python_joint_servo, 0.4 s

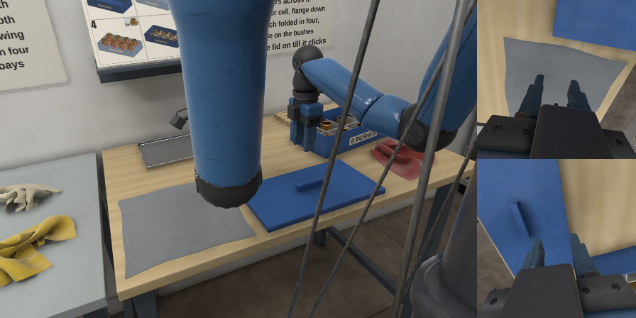R joints -13 7 104 0 -111 -78, 465 -133 116, 0 1 -100, 100 1 0, 42. L joints -13 7 104 0 -111 -77, 463 124 118, 0 1 -100, -100 -1 0, 40. Torso joints 802. Base. Camera -224 314 500, 83 -30 -47, -37 -93 -5
right.servo_j([-0.227, 0.130, 1.810, -0.001, -1.942, -1.355])
right.gripper.move(0.042)
left.servo_j([-0.222, 0.122, 1.821, 0.001, -1.939, -1.337])
left.gripper.move(0.040)
torso.move(0.802)
base.move(0.000, 0.000, 0.000)

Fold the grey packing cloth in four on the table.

right.servo_j([-0.223, 0.133, 1.804, 0.001, -1.940, -1.359])
left.servo_j([-0.224, 0.127, 1.814, 0.000, -1.939, -1.334])
base.move(-0.007, 0.074, 0.005)
